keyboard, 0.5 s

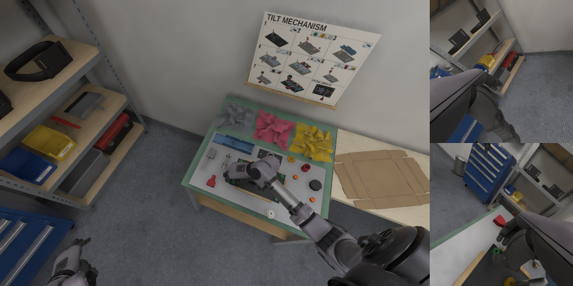R 89 858 285, -6 100 1, -98 -6 16, 26, tips 15 26 124, 22 67 125, 5 67 125, -11 40 66, -27 38 59. L -447 779 -23, 0 100 0, 58 0 -81, 96, tips 15 12 123, 26 -105 124, 5 -106 125, -16 -106 122, -40 -102 103. Base. Head -36 60. Camera 1668, 0 87 50, 100 0 0

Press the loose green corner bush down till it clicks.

R> x7 thumb 0 4 0 index 0 -2 0 middle 0 -3 0
